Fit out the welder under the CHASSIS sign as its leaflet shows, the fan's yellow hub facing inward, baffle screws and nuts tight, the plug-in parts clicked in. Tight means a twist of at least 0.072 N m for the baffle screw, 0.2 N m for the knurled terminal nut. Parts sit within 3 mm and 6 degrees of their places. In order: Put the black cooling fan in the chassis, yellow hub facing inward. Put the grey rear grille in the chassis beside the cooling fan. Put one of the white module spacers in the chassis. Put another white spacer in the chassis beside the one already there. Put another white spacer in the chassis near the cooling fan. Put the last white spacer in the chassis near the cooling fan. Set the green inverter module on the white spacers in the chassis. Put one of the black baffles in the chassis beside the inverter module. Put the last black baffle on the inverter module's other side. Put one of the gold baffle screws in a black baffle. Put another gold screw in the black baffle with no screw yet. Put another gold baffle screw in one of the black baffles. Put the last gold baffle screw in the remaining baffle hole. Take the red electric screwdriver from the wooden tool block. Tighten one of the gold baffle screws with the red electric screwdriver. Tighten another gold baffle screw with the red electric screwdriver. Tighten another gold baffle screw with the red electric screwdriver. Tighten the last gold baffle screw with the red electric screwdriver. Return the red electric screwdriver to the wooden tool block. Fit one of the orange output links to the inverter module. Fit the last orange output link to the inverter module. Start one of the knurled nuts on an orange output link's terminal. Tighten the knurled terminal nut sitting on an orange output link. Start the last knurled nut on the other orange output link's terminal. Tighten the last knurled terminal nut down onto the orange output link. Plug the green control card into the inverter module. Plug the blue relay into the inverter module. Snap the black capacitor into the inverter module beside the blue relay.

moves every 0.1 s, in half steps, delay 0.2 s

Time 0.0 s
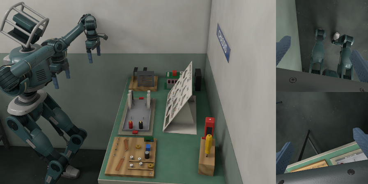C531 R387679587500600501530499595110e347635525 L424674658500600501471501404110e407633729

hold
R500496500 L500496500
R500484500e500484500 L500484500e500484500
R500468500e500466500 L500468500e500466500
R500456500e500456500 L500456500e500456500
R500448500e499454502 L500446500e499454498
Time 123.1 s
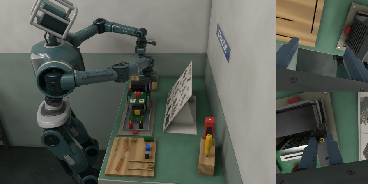C531 R507721629503599512599499489018e472650557 L499697679500600501489501401084e429636708

R473458444
R461472418e518458397
R455490406e510466393
R453506405e504484395 Le501492498
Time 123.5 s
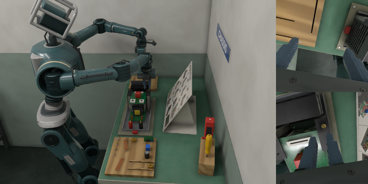C531 R503712621503599512599498489018e475642542 L499697679500600501489501401084e429636708

R453518405
R453526403
R455534406
R455538410500500500500
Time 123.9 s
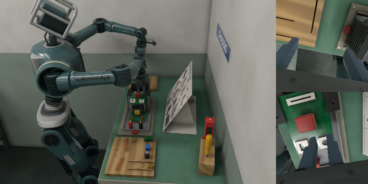C531 R493713600503599512599499489018e475640520 L499697679500600501489501401084e429635708

R456540408
R457538410
R455538410e464510423
R456540408e458510423
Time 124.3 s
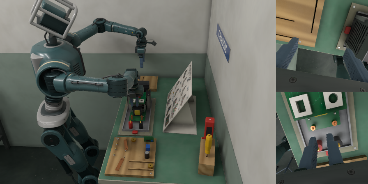C531 R483721580503599513599498489018e469643501 L499697679500600501489501401084e429635708

R456538408e452510423
R456538408
R454538407498500499500
R456538408
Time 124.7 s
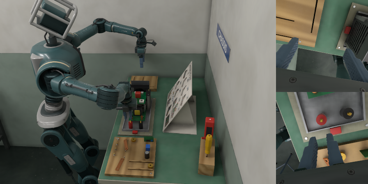C531 R473729560502599513599499489018e458645483 L499697679500600501489501401084e429635708

R456538408
R461534420
R468526437e432516455
R480516461
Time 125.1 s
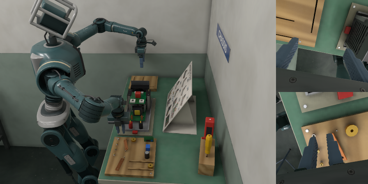C531 R463737541503599513599499489018e442648469 L499697679500600501489501401084e429635708

R490508483
hold
hold
hold
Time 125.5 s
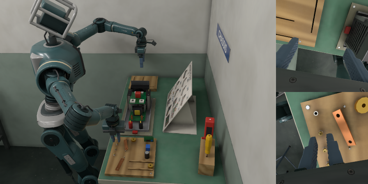C531 R459740534503599513599498489018e436650465 L499697679500600501489501401084e429635708

R503498520
R501498540
R501498548
R500498542
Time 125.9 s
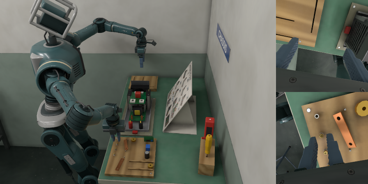C531 R460740538503599512599499489018e440651467 L498697679500600501489501401084e429635708

R499498525
hold
hold
hold
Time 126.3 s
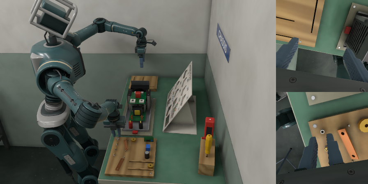C531 R459740544503599512599499489018e445652471 L499697679500600501489501401084e429635708

R500500479
R499500460
R499500454
R499500460
R500500477
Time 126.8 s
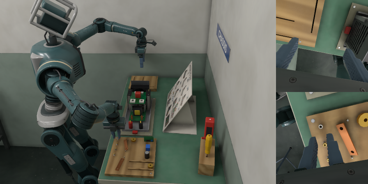C531 R459740538503599512599499489018e438651466 L499697679500600501489501401084e429635708

R500500492
hold
hold
R499516502
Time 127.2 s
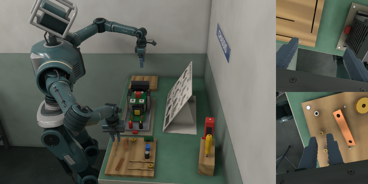C531 R459740534503599513599499489018e435650465 L499697679500600501489501401084e429635708

R499530504e519506512
R498534506
R500526506500498500500
R499514502
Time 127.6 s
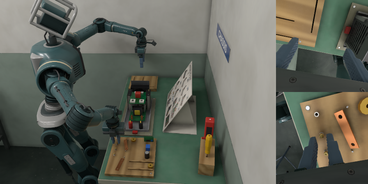C531 R459745535503599512599499489018e438651467 L499697679500600501489501401084e429635708

R500504500
hold
R500500500500500500496
hold
R500500500500500500496
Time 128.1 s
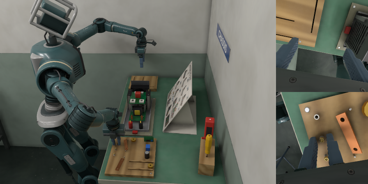C531 R459746535502599512600499490018e439652467 L499697679500600501489501401084e429635708

R500500500500500500496
hold
R500500500500500500497
hold
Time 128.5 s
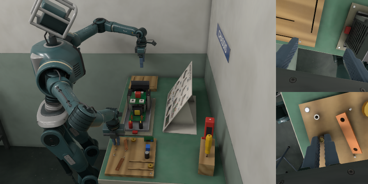C531 R459746535502599512600499490010e439652467 L499697679500600501489501401084e429635708

hold
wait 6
R498486501
R499470504
R500454515
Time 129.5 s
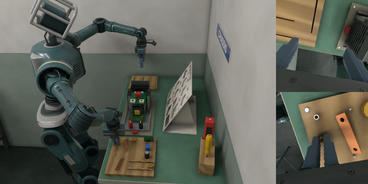C531 R459746535502599512600499490008e439652467 L499697679500600501489501401084e429635708

R505446533
R513452564
R517464590e584490562
R518470603
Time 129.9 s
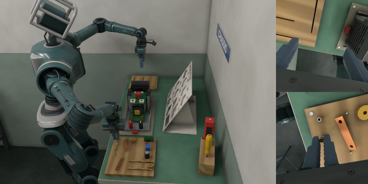C531 R460736540503599512599499490008e443650469 L498697679500600501489501401084e429635708

R520470604
R517470605
R518470603502500501500
R518470603e555490591
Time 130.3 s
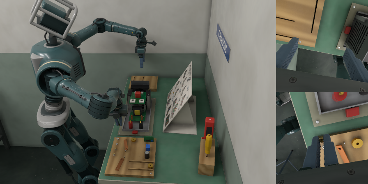C531 R464730562502599512600499490008e461649488 L499697679500600501489501401084e429635708

R518470601
R518472603
R517472605
R518474603
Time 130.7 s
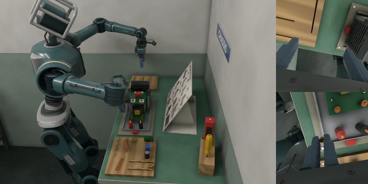C531 R468723584502599512600499490008e472647509 L499697679500600501489501401084e429635708

R520474604
R518476601
R518478603
R518478603
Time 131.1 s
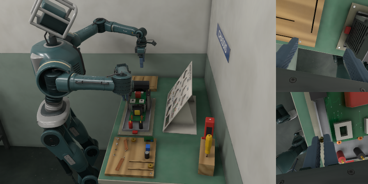C531 R472718607502599512600499490008e476647530 L499697679500600501489501401084e429635708

R518482597
R512498572
R508514544
R505514520
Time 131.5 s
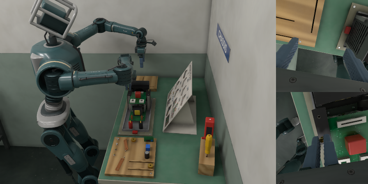C531 R476714628502599512600499490008e474647549 L499697679500600501489501401084e429635708

hold
hold
hold
hold
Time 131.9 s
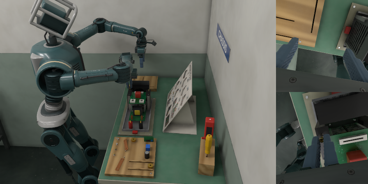C531 R477716632503599512600499490008e474648552 L499697679500600501489501401084e429635708

R502500499
hold
hold
hold
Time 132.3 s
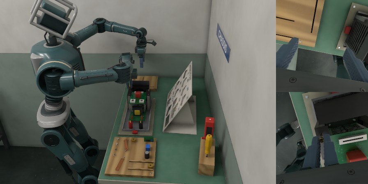C531 R477716632503599512600498490008e474648551 L499697679500600501489501401084e429635708

R499508502502500501500
R499514502504500501500
R500514500504500501500
R500512500
R499510502
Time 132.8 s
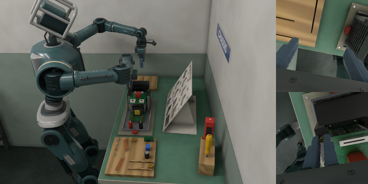C531 R477718632502599514600499490008e474650551 L499697679500600501489501401084e429635708

R499510502
R500510500
R498508499
hold
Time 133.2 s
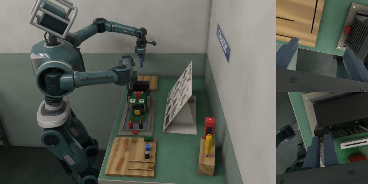C531 R477720632502599515600499490008e474651551 L498697679500600501489501401084e429635708

R500510500
R501508498
R501508498
R501506498
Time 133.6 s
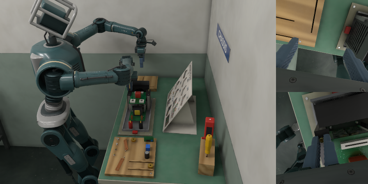C531 R477720632502599515600499490009e474651551 L498697679500600501489501401084e429635708

R501496498
R501486498
R500478500
R498478499
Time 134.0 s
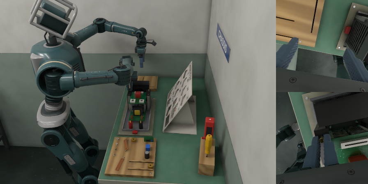C531 R477719632502599515600499490008e474650550 L499697679500600501489501401084e429635708

R500486500
hold
hold
hold
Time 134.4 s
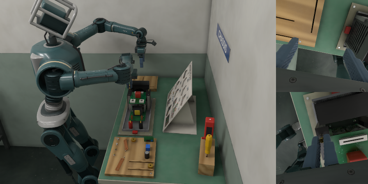C531 R477716632502599514600499490008e474649550 L499697679500600501489501401084e429635708

hold
R498508501502500501500
R498516501504500499500
R500516500
R500512500502500501500
R500510500
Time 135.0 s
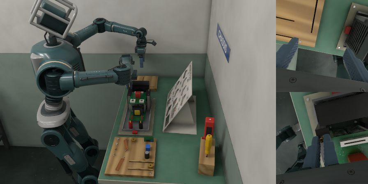C531 R477718632502599516600499490008e474650550 L499697679500600501489501401084e429635708

R500510500
R500510500
R500510500
hold
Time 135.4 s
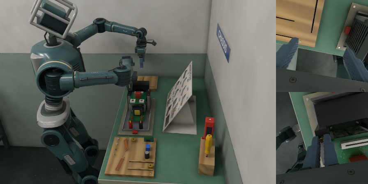C531 R477720632502599517600500490008e474652549 L499697679500600501489501401084e429635708

hold
hold
R500500500500500500510
hold
hold
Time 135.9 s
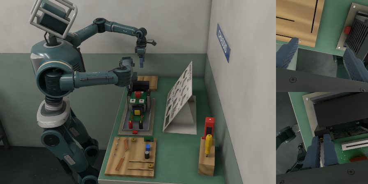C531 R477721632502599517600500490012e474652550 L499697679500600501489501401084e429635708

hold
R499488498e502482501
R498464491e504470493
R496460465e508476465
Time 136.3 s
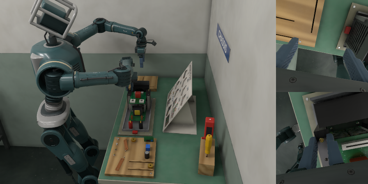C531 R477720632502599517600500490018e474651549 L499697679500600501489501401084e429635708

R490480428
R484500404498500499500
R483506393
R483508393
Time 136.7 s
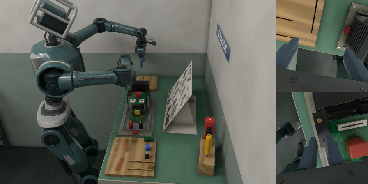C531 R474715619502599517600499490018e476647536 L499697679500600501489501401084e429635708

R483512395498500501500
R483518393
R485522396e476498405
R485528396
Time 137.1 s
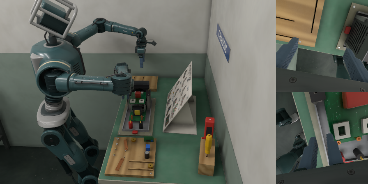C531 R471717596502599516600499490018e474646514 L499697679500600501489501401084e429635708

R484532397498500499500
R482536397
R484534397496500501500
R482534397
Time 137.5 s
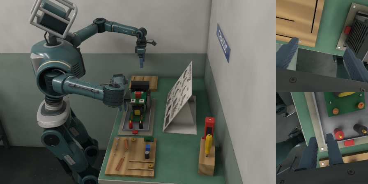C531 R467724573502599516600499490018e465648493 L499697679500600501489501401084e429635708

R482534397e430504417
R484532397e422498419
R485532396498500499500e414500425
R482532397e412500437
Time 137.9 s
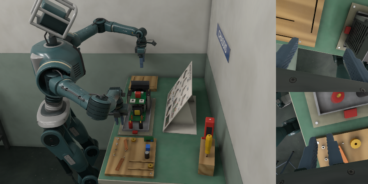C531 R463731551502599514599499490018e450649475 L499697679500600501489501401084e429635708

R482534399498500501500
R485528410
R488522426498500501500
R493514454
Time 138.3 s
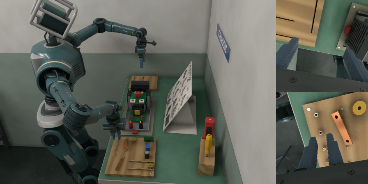C531 R459738530502599514599499490018e430649462 L499697679500600501489501401084e429635708

hold
hold
R502500501
hold
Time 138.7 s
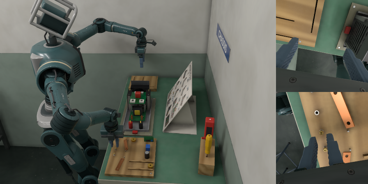C531 R458740524502599513600500490018e425649460 L499697679500600501489501401084e429635708

R499508502
R501522504
R500532506
R500530506
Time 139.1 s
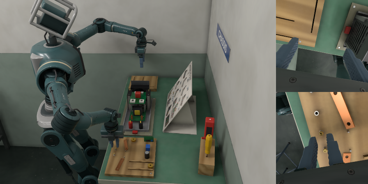C531 R458742524502599513600500490018e427650461 L498697679500600501489501401084e429635708

R501522504
hold
hold
hold
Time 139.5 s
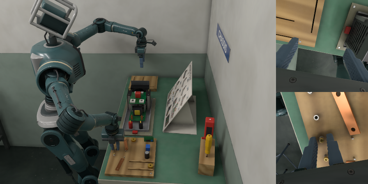C531 R458747525501599513600500490018e430651462 L499697679500600501489501401084e429635708

R500500500500500500496
hold
hold
R500500500500500500496
hold
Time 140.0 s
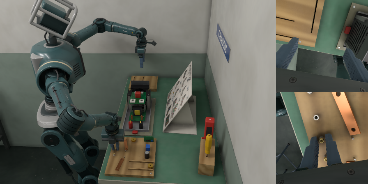C531 R458746525502599513599500490014e430651462 L499697679500600501489501401084e429635708

R500500500500500500497
hold
hold
hold
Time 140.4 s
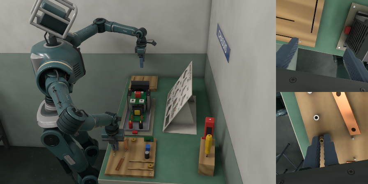C531 R458746525501599513599500490008e430651462 L499697679500600501489501401084e429635708

hold
R501486498
R502472501
R505454510
R512448524
R527454552
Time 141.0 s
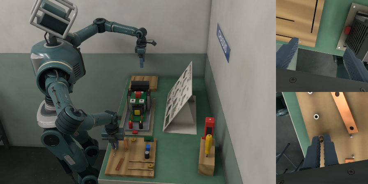C531 R459742526502599513599500490008e428650461 L499697679500600501489501401084e429635708

R540464578e587488544
R545470590
R545470590
R545472590
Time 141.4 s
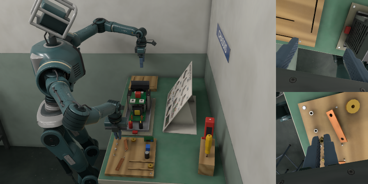C531 R465733538502599512600500490008e443647469 L499697679500600501489501401084e429635708

R545470590
R545470590
R545470590
R543472588e553488576
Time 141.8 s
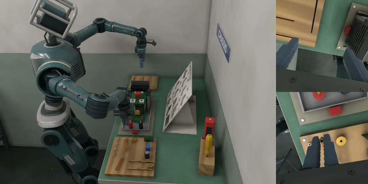C531 R475727558501599512599500490008e459646485 L499697679500600501489501401084e429635708

R545470588502500499500e545486580
R546470591e540490583
R545470590e534494583
R543472588e528494583
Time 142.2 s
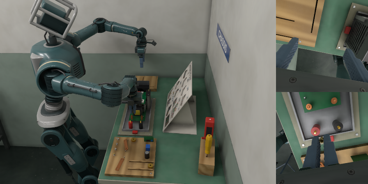C531 R485720577502599512599500490008e470644502 L499697679500600501489501401084e429635708

R543472588e524496588
R545472590500500500500e519494593
R545476590
R545488588
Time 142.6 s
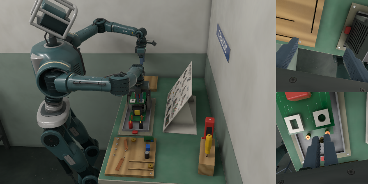C531 R495714596502599512599500490008e475643522 L499697679500600501489501401084e429635708

R544498586502500501500
R532516563
R518526537
R510518515
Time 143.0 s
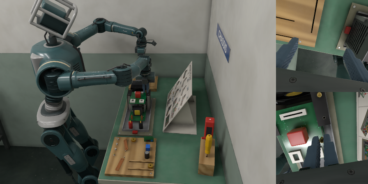C531 R504712615501599512600501490008e475645541 L499697679500600501489501401084e429635708

hold
hold
hold
R500510500496500499500
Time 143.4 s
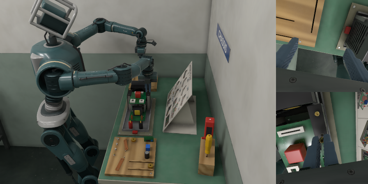C531 R506715618501599513600500490008e475647544 L499697679500600501489501401084e429635708

R502518501494500498500
R500518500
R500512500498500499500
R500510500
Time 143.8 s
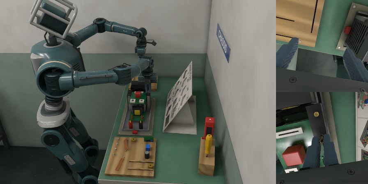C531 R506718618502599510600499490008e475648546 L499697679500600501489501401084e429635708

R500510500
R500510500
R500508500
R500506500
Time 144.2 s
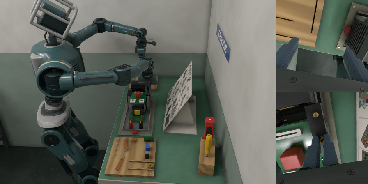C531 R506720618502600510600499490008e475649546 L499697679500600501489501401084e429635708

hold
hold
hold
R500498500500500500510
hold
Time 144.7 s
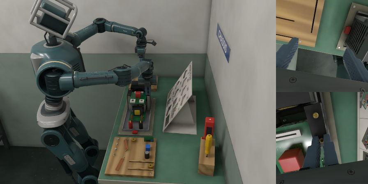C531 R506721618502600510600499490008e475650546 L499697679500600501489501401084e429635708

hold
hold
R501488498
R499464496
